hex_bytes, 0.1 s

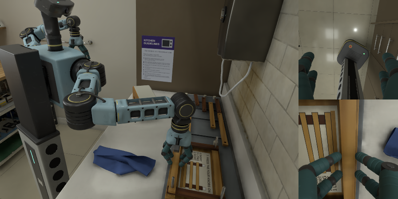R 110 510 545, 0 100 0, -98 0 22, 22, tips 19 -19 130, 19 19 131, -19 19 130, -19 -19 131. L -459 341 1284, 0 100 0, 99 0 -17, 112, tips 19 66 131, 19 -66 131, -19 -66 131, -19 66 131. Base. Camera 563, 1 45 90, 100 -2 0

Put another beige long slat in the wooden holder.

7FF8017B2800800800CBE8008008008008008008008008008007F4801800800800800800800000800800800800800800800800800800800800800800800
